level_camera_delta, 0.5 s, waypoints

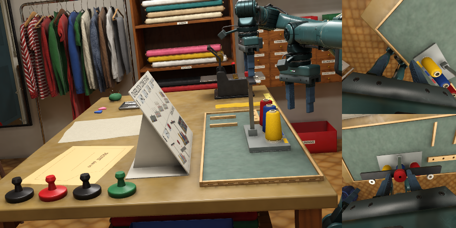R 246 225 1411, 0 100 0, -3 0 100, 41. L 343 300 1169, 0 100 -1, -50 1 86, 60. Base. Camera 476, -2 24 97, 100 10 0

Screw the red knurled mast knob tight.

R501500501500572500485 L500500500 B500500500
